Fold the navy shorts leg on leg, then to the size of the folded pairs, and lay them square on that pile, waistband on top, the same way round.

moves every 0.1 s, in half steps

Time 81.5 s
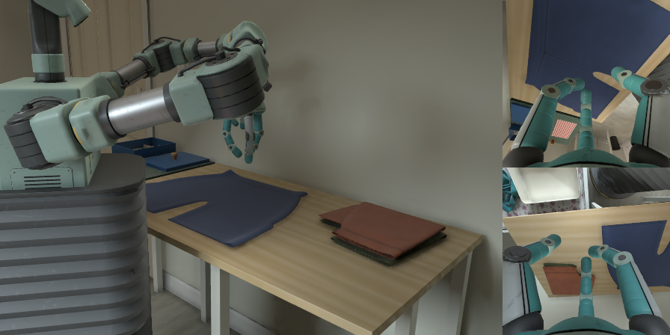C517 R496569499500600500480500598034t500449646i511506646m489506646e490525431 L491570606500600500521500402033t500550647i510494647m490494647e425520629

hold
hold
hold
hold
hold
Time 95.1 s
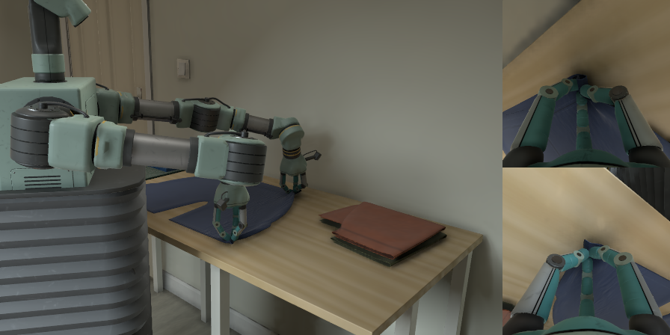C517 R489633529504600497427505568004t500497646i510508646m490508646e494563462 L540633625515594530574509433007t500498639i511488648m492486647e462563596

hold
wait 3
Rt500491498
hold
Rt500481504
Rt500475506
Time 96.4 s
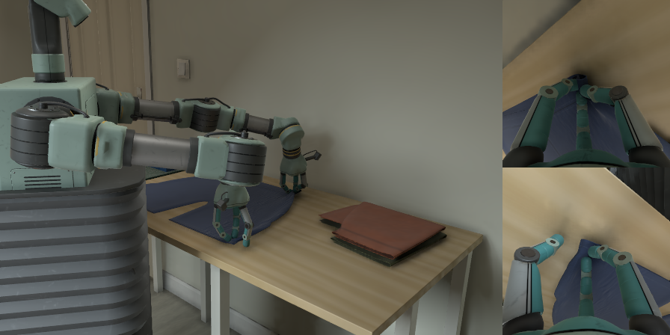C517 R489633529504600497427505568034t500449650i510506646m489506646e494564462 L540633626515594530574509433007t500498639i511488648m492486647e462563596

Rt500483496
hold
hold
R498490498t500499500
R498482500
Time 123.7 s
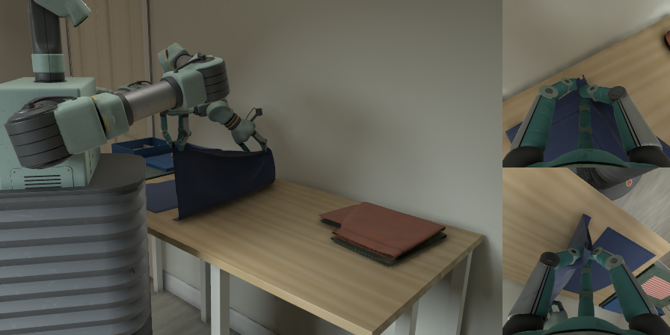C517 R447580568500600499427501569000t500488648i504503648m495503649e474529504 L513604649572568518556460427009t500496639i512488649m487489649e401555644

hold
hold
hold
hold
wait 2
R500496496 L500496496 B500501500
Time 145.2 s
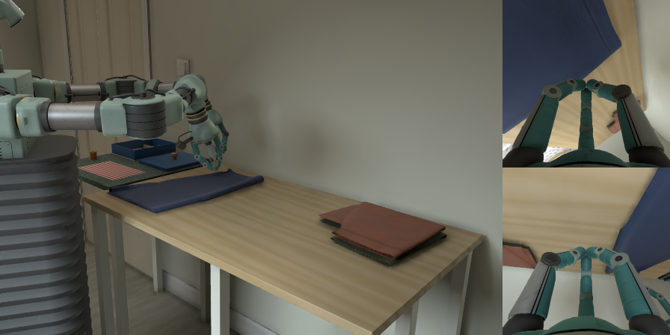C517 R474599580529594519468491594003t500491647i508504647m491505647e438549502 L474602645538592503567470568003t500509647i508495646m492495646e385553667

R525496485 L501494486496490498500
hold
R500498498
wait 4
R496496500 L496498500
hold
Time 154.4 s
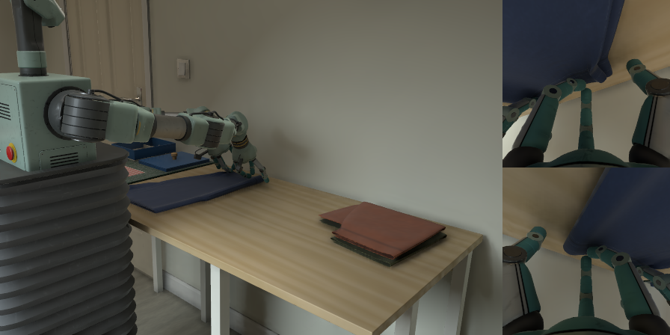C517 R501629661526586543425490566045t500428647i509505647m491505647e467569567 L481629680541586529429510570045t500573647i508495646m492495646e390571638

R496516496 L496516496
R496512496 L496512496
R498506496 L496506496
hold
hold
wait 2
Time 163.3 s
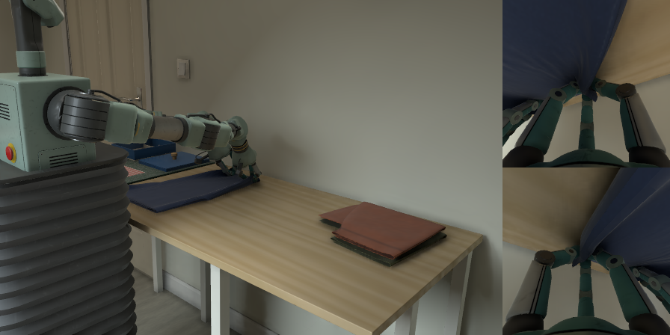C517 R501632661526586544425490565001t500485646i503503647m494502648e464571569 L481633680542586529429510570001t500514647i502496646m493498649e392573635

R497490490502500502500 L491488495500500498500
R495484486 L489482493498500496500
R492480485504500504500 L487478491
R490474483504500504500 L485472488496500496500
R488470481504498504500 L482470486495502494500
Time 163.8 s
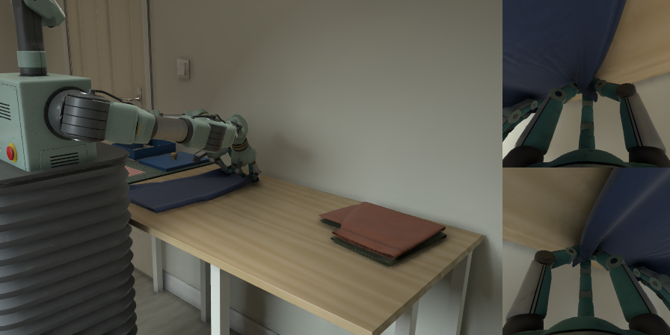C517 R500630660525586545425487565001t500485646i503503647m494502648e469571564 L480630679543586528430512570001t500514647i502496646m493499649e387573640

R486468479506492503500 L478466484495508492500
R483468476507486505500 L476466482497516492500
R483466472509480505500 L474466479497520490500
R481464470509478505500 L473466477495522490500i469521467
R479466470509478505500 L471466475495522490500
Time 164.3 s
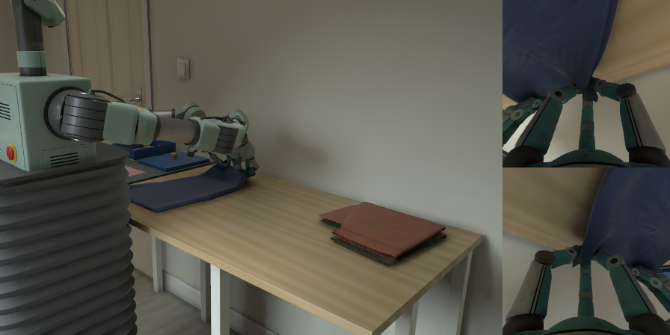C517 R497623655517584552419481556001t500485646i503503647m494502648e478571554 L475623675551584520438519576001t500514647i501496646m493499649e376574648

R477466470509478505500 L471464477495522492500
R477468470509480505500 L473468477497520492500
R479470472508482503500 L475470476497518492500
R481474474506484503500 L477474476497516494500
R484478478504486502500 L478478480497514494500
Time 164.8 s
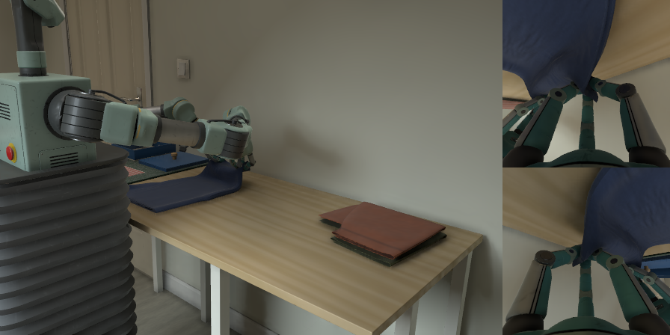C517 R492617650506581559413475542001t500485646i503503647m494502648e484571544 L470617670558581510452524584001t500514647i501496646m492499649e366574654

R488484485 L485484488
R493490493
hold
R498496498
hold
hold
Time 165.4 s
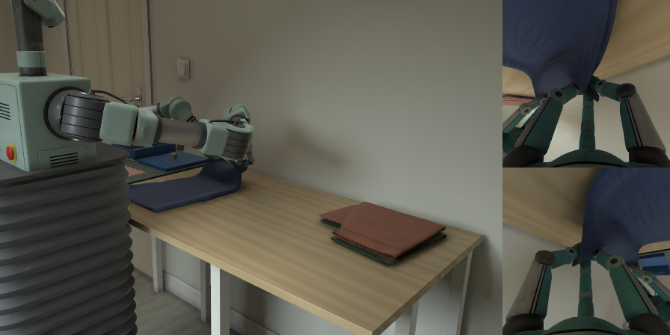C517 R491615648503580560411475539001t500485646i503503647m494502648e486571542 L469615669560580507455526586001t500514647i500496645m492500649e363574655

hold
L500498498
R500498500 L502498500i471521469
hold
hold
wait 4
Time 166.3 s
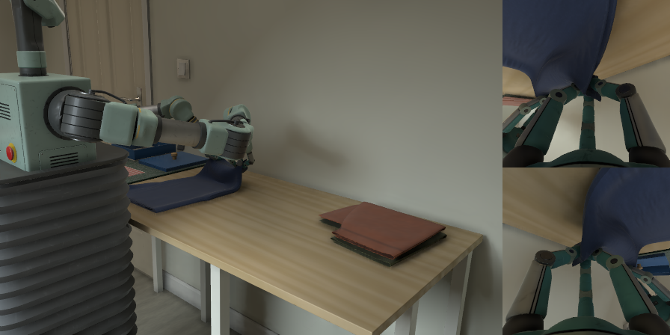C517 R491615648503580560411475539001t500485646i503503647m494502648e485571542 L469615669560580507455526586003t500514647i498496644m491501649e364574655

R498496498
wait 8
R493490493502494500500 L491488493500506498500
R489482487504488500500 L487480487502512498500
R484474480506484497500 L480472484504516496500
R482470478508480497500 L480470480505520493500
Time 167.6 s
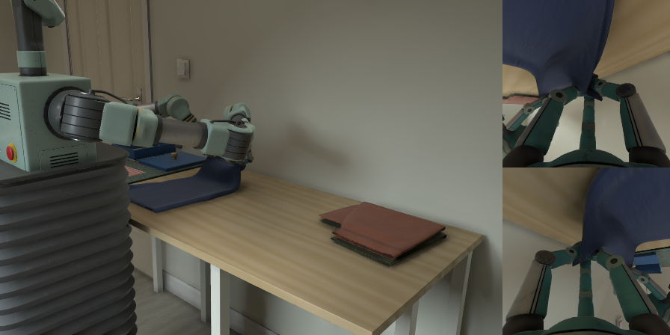C517 R489613647500579562409475532001t500485646i503503647m494502648e487570540 L467612667561579504462525589003t500514647i497497644m491501649e362574656

R479466474508478495500 L478468478505522491500
R477464474510474495500 L475466476505526491500
R477460472510472495500 L473462475505526491500
R477460470510470495500 L471460473505528491500
R475458468510470495500 L469458471505530491500
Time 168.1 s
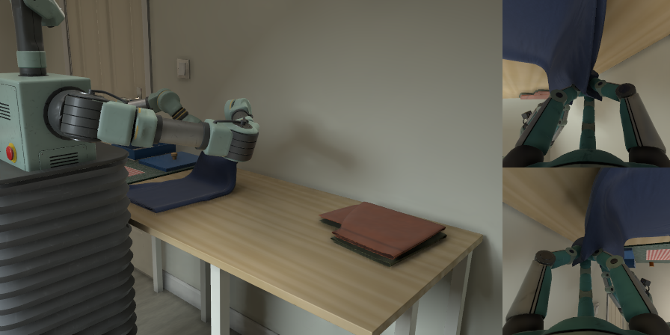C517 R484605641490574566403477511001t500486646i503504647m493502648e490569532 L462605662566575495482523596003t500514647i497497644m490501649e354573659

R472458467510468495500 L469458471507532491500
R470458467511468493500 L469458471507532489500
R472458465511468493500 L469458469509532489500
R472460465511470491500 L469458469509532489500
R472460467511470491500 L469460469511532491500
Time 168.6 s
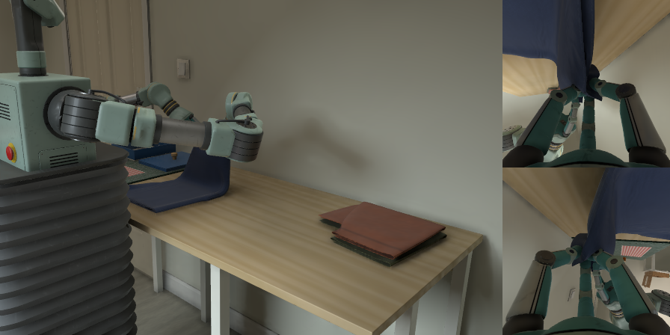C517 R478596634478570568403483486001t500486646i502504647m493502648e493567525 L455596655569570483507517598003t500514647i497496644m490501649e346571661

R472462467511470489500 L469462471511530491500
R475464468511472489500 L469464473511528489500
R477468470511474491500 L471466475511526489500
R477470472511476491500 L473468477509524491500
R479472474509476491500m538480463 L476472478509522493500
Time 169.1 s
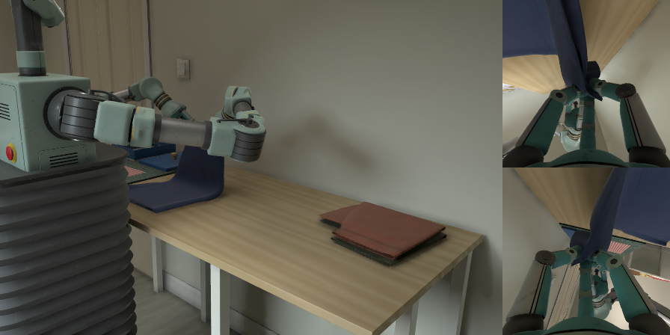C517 R472589628469566569407492465001t500486646i502504647m493502648e495566519 L449589649570566474528508596003t500514647i497496644m490501649e341569663

R483474474507478491500 L478474480507520493500
R486476477507482493500 L480476482507518493500
R486480481506486495500 L482480486506516495500
R491486487504490498500 L487486489
L493492495502506498500
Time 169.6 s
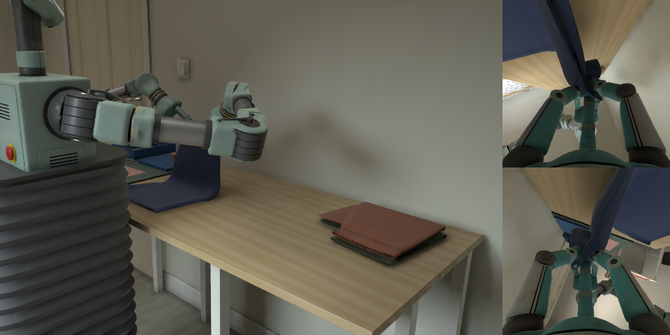C517 R469585624463564567411498454001t500486646i502504647m493502648e496564516 L446585645569565469540502592003t500514647i497496644m490501649e338567663

hold
R502498498 L498498500
hold
hold
B498500500
B488500500
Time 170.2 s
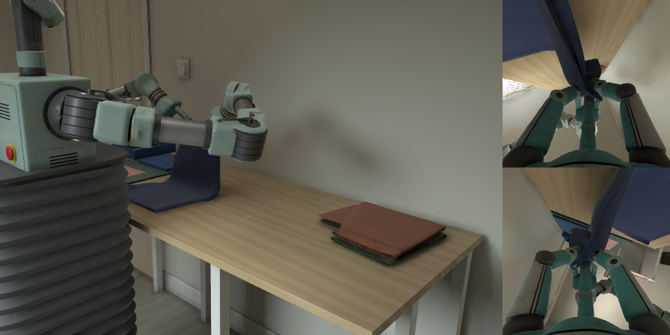C517 R469585624463564567412498453001t500486646i502504647m493502648e496564516 L446585645570564468540502591003t500514647i497496644m490501649e338568663

B472500500
R495494492500502498500 B457500500
B450500500
R493490489 B451500500
B462500500
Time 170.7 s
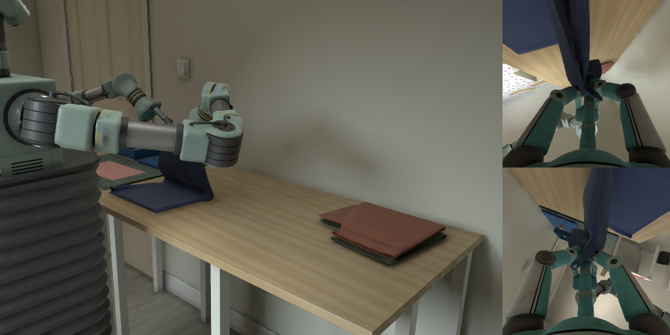C517 R452584606464564568411499454001t500486646i502504647m493502648e482564501 L429583627570564468540501591003t500514647i497496644m490501649e323567649

B480500500
hold
hold
hold
hold
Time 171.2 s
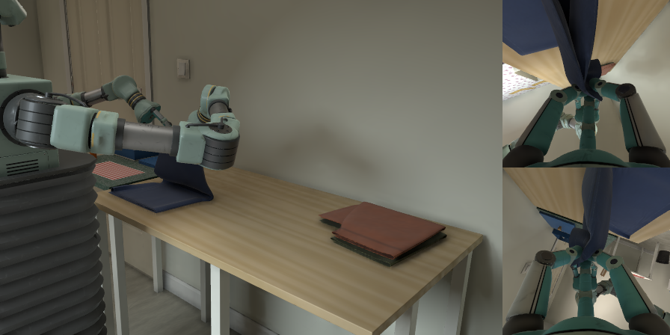C517 R453586607463564567411497454001t500486646i502504647m493502648e479564498 L430586628569564468540503591003t500514647i497496644m490501649e321568645

hold
hold
hold
hold
hold
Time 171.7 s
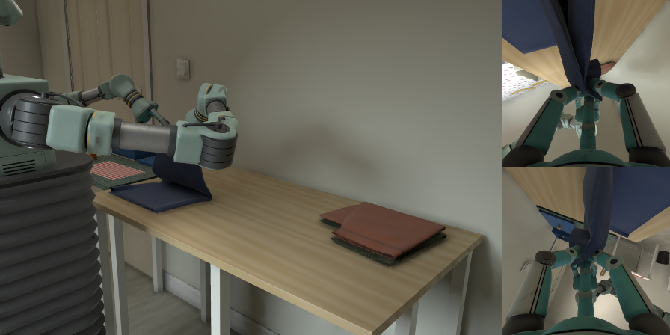C517 R452585606463564567411498454001t500486646i502504647m493502648e479564498 L429585627570564468540502591003t500514647i497496644m490501649e321568645

hold
hold
R496496496500500500500 L498496496500500500500
hold
hold
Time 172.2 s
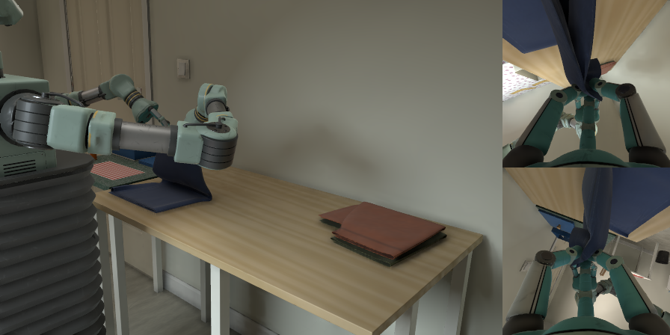C517 R451585606463564567412498453001t500486646i502504647m493502648e479564498 L429585627570564468541502591003t500514647i497496644m490501649e321568645

hold
hold
hold
hold
hold
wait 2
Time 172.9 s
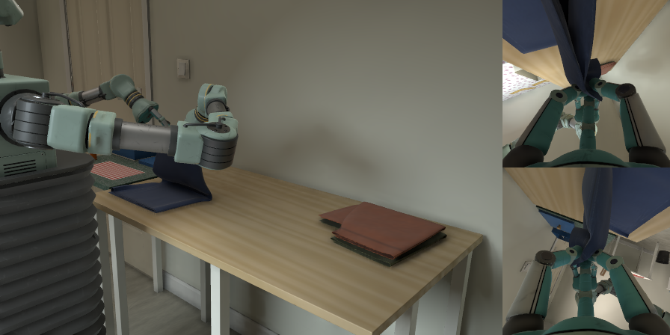C517 R451585606463564567411498454001t500486646i502504647m493502648e479564498 L429585627570564468540502591003t500514647i497496644m490501649e321568645

R500498496504496498500 L496498496502504498500
R497498494506492497500 L494498497503508494500
R495498492508490495500 L491498495505510491500
R493498491510488495500 L491498495505512489500
R493500491512488495500 L489500493507512489500
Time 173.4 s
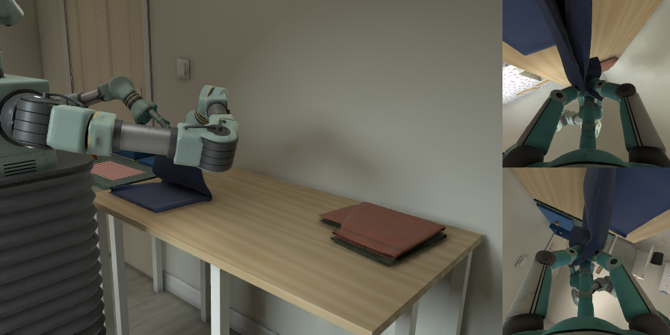C517 R451585605461562568415503448001t500486646i502504647m493502648e479566497 L428585626571561465546497589003t500514647i497496644m490501649e319569645

R495502488512486495500 L489502493507514489500
R493502489512486495500 L489502491507514489500
R493504489512484495500 L489502491507514489500
R493504489513484493500 L487504491507516487500
R493504487513484493500 L487506491507518487500
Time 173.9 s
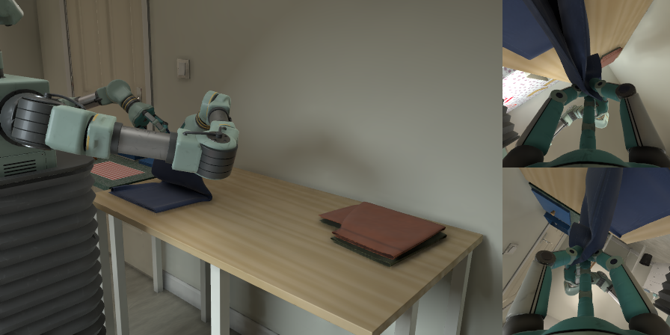C517 R449586603455557569421512439001t500486646i502504647m493502648e478569494 L426586624572557460555488583003t500514647i497496644m490501649e317572644

R490506485515482492500 L487506489509518485500
R490508485515482492500 L487508489509518485500
R490508485515480492500 L485508488509520485500
R490508485515480492500 L485510488509520485500
R488510483517480492500 L485510488508520483500
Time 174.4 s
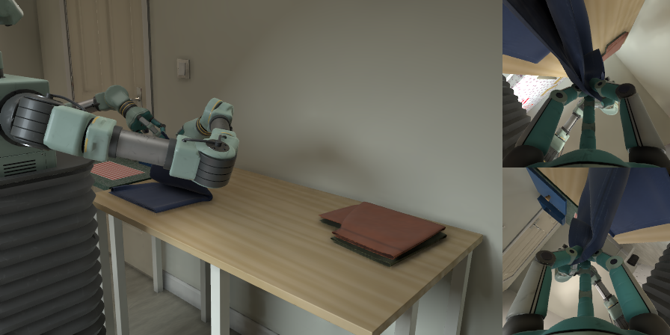C517 R447588600448552568432523431001t500486646i502504647m493502648e478573491 L424589622572551453564477573003t500514647i496496644m490501649e314576643

R488512483517480492500 L485510488510520483500
R486512481519478492500 L482512486510522483500
R486512481517478492500 L482512484510524483500
R486514481517476488500 L482514484512524483500
R486514481516476484500 L482514484516524484500
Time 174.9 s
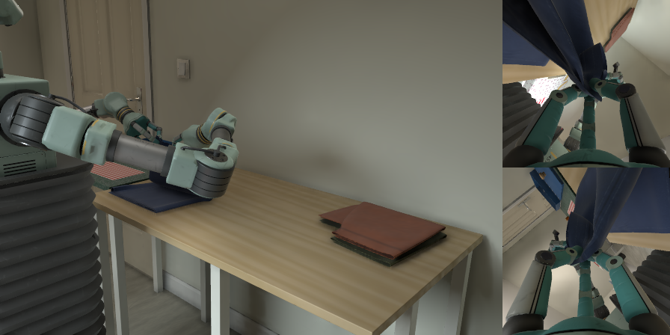C517 R444592597441546566446538425001t500486646i502504647m493502648e477578489 L421592618570546445571462559003t500514647i496496644m490501649e312581642

R484516480518476482500 L480518482518524484500
R482520478518476482500 L480520480518524484500
R481522476518476482500 L478524478518524484500
R482524478518476482500 L478524480520524484500
R479528476516476482500 L478526480520524484500
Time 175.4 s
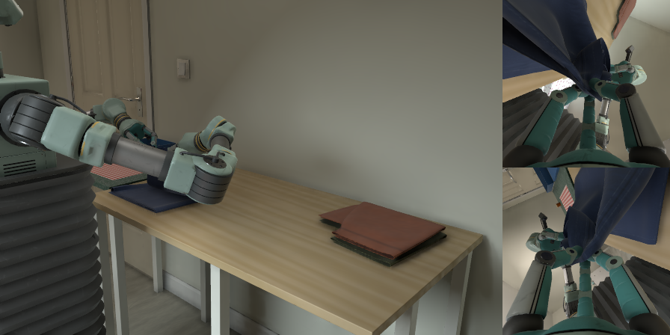C517 R440597592435546561467555423001t500486646i501504647m492502648e476581487 L416597614565546439575446538003t500514647i496496643m490501649e310584641

R479528476516476482500 L478528478520524484500
R479530476516476482500 L477530476518524484500
R479530476518476482500 L477528476518524484500
R479530476518476482500 L478530478518524484500i475520471
R479528476516476482500 L478530478519524486500
